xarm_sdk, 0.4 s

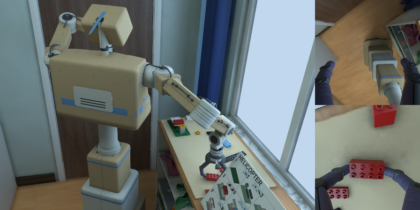R -9 -564 893, 0 0 -100, -22 98 0, 57, tips 0 -38 141, 0 35 139. L 374 166 1181, 0 0 -100, 0 -100 0, 126, tips 0 75 146, 0 -74 147. Base. Camera -1139 -611 1857, 85 26 -46, 30 -95 3
right.set_servo_cartesian([-8.8, -563.8, 893.4, -180.0, 0.0, -167.5])
right.set_gripper_position(385)
right.move_thumb(0.0, -38.3, 141.2)
right.move_index(0.0, 35.3, 139.3)
left.set_servo_cartesian([373.6, 166.3, 1181.4, -179.9, 0.1, 0.0])
left.set_gripper_position(850)
left.move_thumb(0.0, 74.6, 146.0)
left.move_index(0.0, -74.1, 146.5)
base.move(0.0, 0.0, 0.0)

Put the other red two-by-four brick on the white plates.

right.set_servo_cartesian([32.6, -542.7, 921.4, -180.0, 0.0, -165.2])
right.set_gripper_position(284)
right.move_thumb(0.0, -9.3, 128.2)
right.move_index(0.0, -0.7, 122.3)
left.set_servo_cartesian([373.2, 166.5, 1181.6, -179.9, 0.2, 0.0])
